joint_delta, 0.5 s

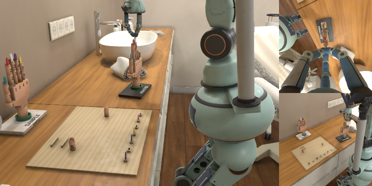R joints 24 -6 115 4 64 25, 322 -138 282, 1 0 -100, 63 -77 1, 0, tips 0 -6 147, 5 3 147, -5 3 147. Torso joints 272. Base. Camera 150 1108 482, 12 -93 -36, -99 -12 -1

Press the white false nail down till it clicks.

R499505507500489500500t500507497i492495496m509495495 B500500500
